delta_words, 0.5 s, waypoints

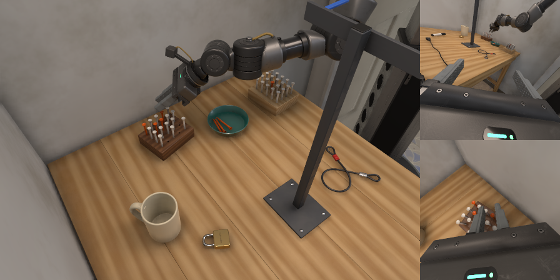R -155 571 649, -76 65 -4, -5 0 100, 22. L 716 559 359, -95 7 32, 31 -4 95, 110. Camera 683, -2 75 66, 100 3 0

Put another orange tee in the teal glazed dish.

R down 23 away 1 L right 0
